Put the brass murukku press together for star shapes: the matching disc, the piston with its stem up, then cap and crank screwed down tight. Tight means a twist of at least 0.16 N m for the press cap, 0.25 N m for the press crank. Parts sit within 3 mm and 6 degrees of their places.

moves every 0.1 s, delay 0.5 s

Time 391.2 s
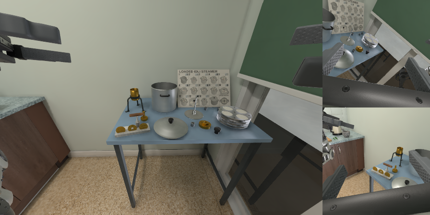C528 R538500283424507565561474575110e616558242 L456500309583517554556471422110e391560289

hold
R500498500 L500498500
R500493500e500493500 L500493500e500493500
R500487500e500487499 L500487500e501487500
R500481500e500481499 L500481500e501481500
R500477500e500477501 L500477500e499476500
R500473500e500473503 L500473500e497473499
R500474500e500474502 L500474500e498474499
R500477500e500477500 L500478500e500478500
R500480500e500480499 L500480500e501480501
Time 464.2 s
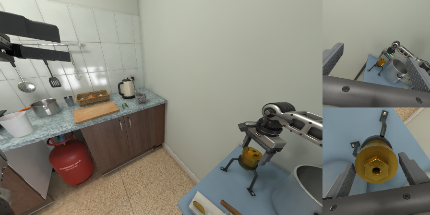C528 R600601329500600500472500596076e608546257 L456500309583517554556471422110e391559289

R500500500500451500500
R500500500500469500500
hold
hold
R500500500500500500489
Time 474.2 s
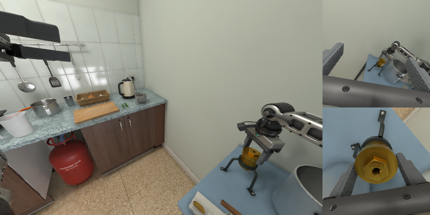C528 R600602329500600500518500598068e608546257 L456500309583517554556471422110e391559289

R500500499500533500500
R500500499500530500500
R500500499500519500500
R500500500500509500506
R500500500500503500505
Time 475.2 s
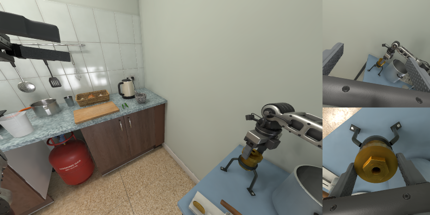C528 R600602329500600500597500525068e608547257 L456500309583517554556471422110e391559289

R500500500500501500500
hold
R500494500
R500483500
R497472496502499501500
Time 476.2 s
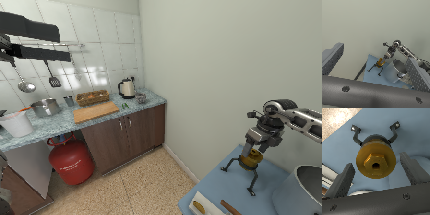C528 R599595328500600501597500524080e609544256 L456500309583517554556471422110e391559289

R475502464513489508500
R476507465513489508500
R477513467512489508500
R478518469512489508500
R479523471513489509500
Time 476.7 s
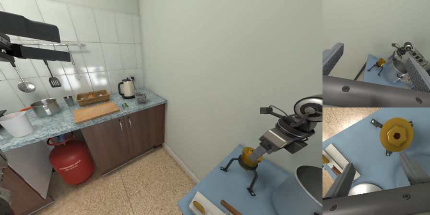C528 R591585315488598518592504538062e620544241 L456500309583517553556471422110e391559289

R480527472513490509500
R482529473512490508500
R482531474512489507500
R484528477511490507500
R488522483509493506500
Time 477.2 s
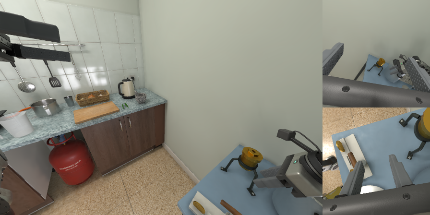C528 R578591297470588536582505557044e627549216 L456500309583517553556471422110e391559289

R493514490506496503500
R497506495
R499501499
R500500500500500500500
hold
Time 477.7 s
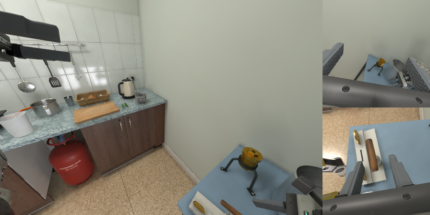C528 R568607283450572547569501572044e626550194 L456500309583517554556471422110e391559289

hold
R493509507
R487518514
R486520515500500501500
R488517511
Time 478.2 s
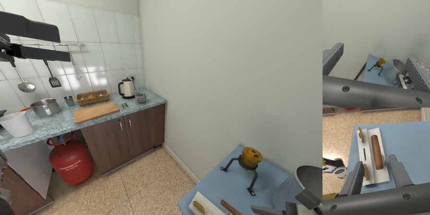C528 R568609282449571548568499573044e625550192 L456500309583517554556471422110e391559289

R489514509
R491512508
R495507505
hold
hold
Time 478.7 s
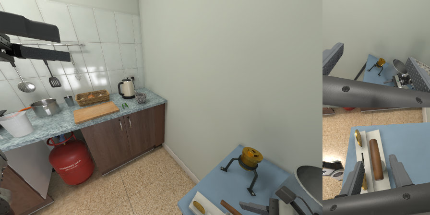C528 R562617287448571548568500573044e625558200 L456500309583517554556471422110e391559289

R500500500500500500468
hold
hold
hold
hold
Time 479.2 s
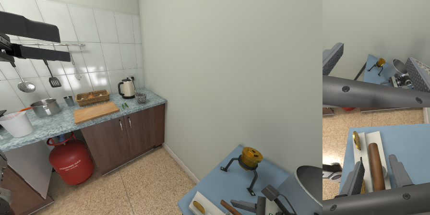C528 R560620289448571548568500573044e624561203 L456500309583517554556471422110e391559289

R500500500500500500495
hold
hold
R500488500
R500475500
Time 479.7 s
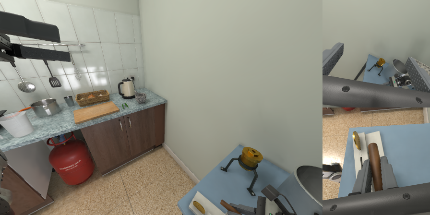C528 R560620289448571548568500573016e624561203 L456500309583517554556471422110e391559289

R501461501500501500500
R503451503500503500500
R507447508500507500500
R511448513500511500500
R514449516500514500500e503484506
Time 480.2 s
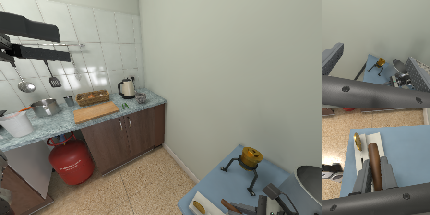C528 R560615289448571548568500573016e624559203 L456500309583517554556471422110e391559289

R516450518500515500500e503485509
R519453522500517500500e503489513
R523458526500518500500
R529468532501518500500
R533480536501518500500
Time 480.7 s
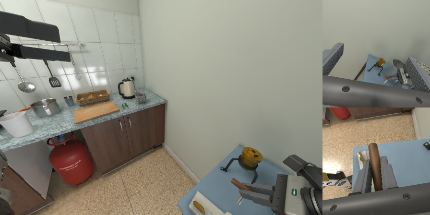C528 R563591293455571554577500564016e626553202 L456500309583517554556471422110e391559289

R537493539500517500500
R538503541500516500500
R535512539500516500500
R531516533501514500500
R520516520501509499500
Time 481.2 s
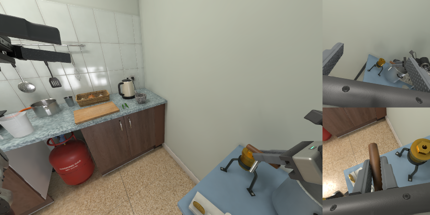C528 R576570307474571566593500537016e627548210 L456500309583517554556471422110e391560289

R508514508
R501508501
R500503500500500500500
hold
hold
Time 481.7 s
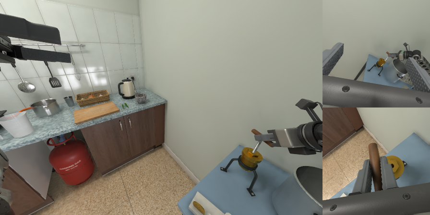C528 R594573327493571570600501509016e625551222 L456500309583517554556471422110e391560289

hold
R508500506
R515501511e500496504
R512503509
R505505504
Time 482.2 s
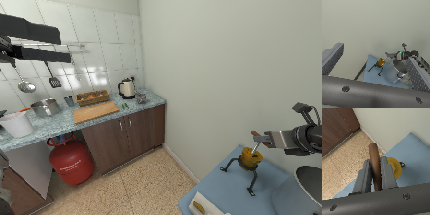C528 R595576328495570571600500508016e624553223 L456500309583517554556471422110e391560289

R501506501
R500505500
R500503500
hold
hold
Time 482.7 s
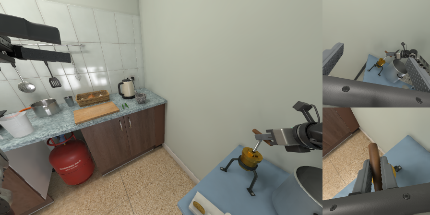C528 R599577331494571571600500508016e624552225 L456500309583517554556471422110e391560289

R500502500500507500500
R501502500500514500500
R501502500500517500500
R501502500500517500500
R501501500500517501500
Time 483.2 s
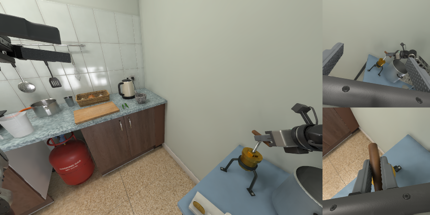C528 R600578331494570571600500508016e624552225 L456500309583517554556471422110e391560289

R501501500500517501500
R501501500500517500500
R501501500500516500540
R500501500500510501540
R500500500500503501540
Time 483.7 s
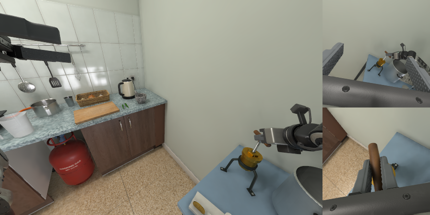C528 R600578331513570570598500483016e623553228 L456500309583517554556471422110e391560289

R501499499500500500536
hold
hold
R500500501499500500500
R500501500494500503500
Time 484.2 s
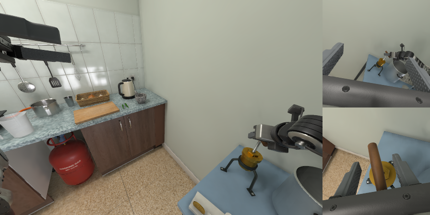C528 R600579331529571565591500459056e620555235 L456500309583517554556471422110e391560289

R499502499487500506500
R499501499484500507500
R499500499484500507500
R499500498484500507500
R499500498484500507500
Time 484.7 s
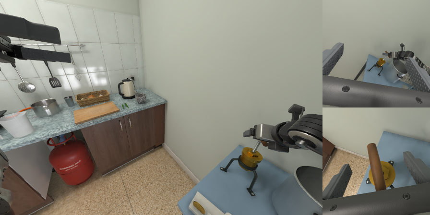C528 R601579331528573562591500459092e620555236 L456500309583517554556471422110e391560289

R499501499484500507500
R499500499484500507500
R499500498484500507500
R499500498484500507500
R500500498484500507500
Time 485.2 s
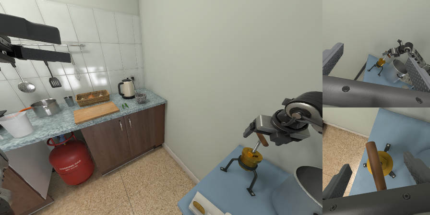C528 R600579330517591537591500459092e616550245 L456500309583517554556471422110e391560289

R502500499485500507500
R512500504491500504500
R524500507
R529500505
R527500502
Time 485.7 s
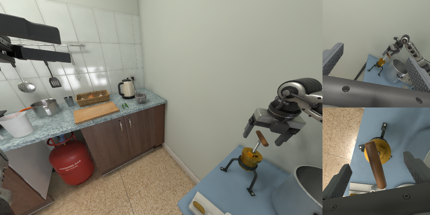C528 R600579329504600508591500459092e609545256 L456500309583517554556471422110e391560289

R525501497
R523501491
R521501483
R514501477
R503501475
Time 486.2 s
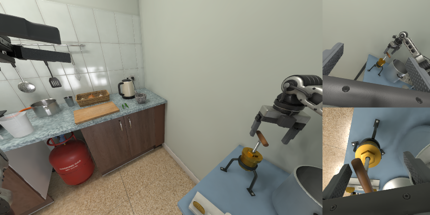C528 R611579331500600500591500459092e605540261 L456500309583517554556471422110e391560289

R493501476
R484500480e513503482
R478501486e509498487
R474501496e502497498
R474501506e496496507
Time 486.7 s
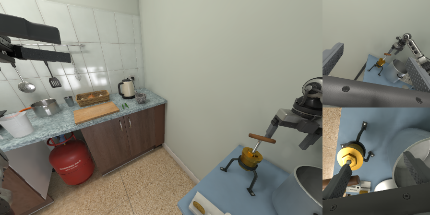C528 R618580322500600500591500459092e612542252 L456500309583517554556471422110e391560289

R478501516e491492514
R485500521
R494500525
R504501526
R514501522
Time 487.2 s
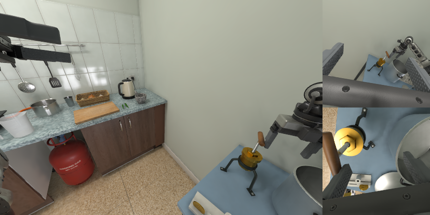C528 R609580317501600500591499459092e616543247 L456500309583517554556471422110e391560289

R521501515
R525500506
R525501497
R523501487
R518501480
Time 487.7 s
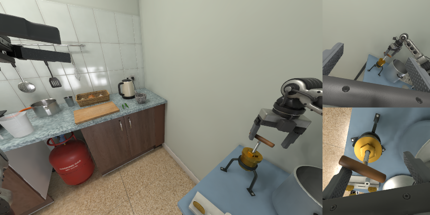C528 R607581329500600500591500460092e608539258 L456500309583517554556471422110e391560289

R509501476
R499501475
R489501477
R481501482
R476501491
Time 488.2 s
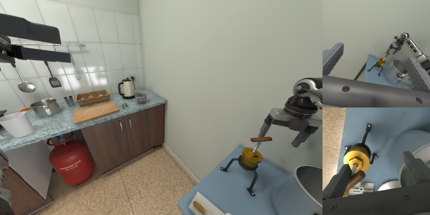C528 R617581328500600500591500459092e608538258 L456500309583517554556471422110e391560289

R474501500
R476501509
R480501517
R488500524
R496500525
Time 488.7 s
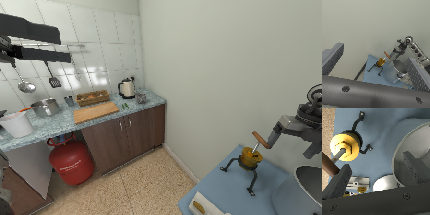C528 R613581317501600500591500459092e617541246 L456500309583517554556471422110e391560289

R500500516
R501500506
hold
hold
R510500509
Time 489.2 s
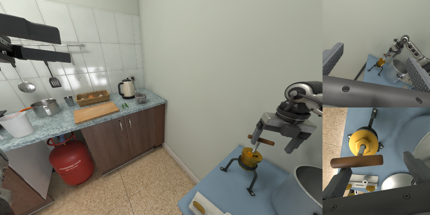C528 R604582325500600500591500460092e611540255 L456500309583517554556471422110e391560289

R519501515
R525501511
R526501501
R524501490
R521501482
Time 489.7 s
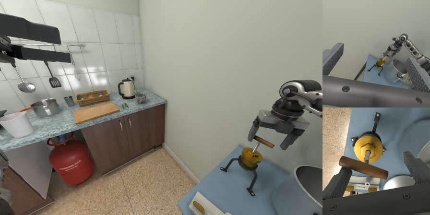C528 R605582328500600500591500460092e609540257 L456500309583517554556471422110e391560289

R512501476
R501501473
R489501475
R481501480
R475501490
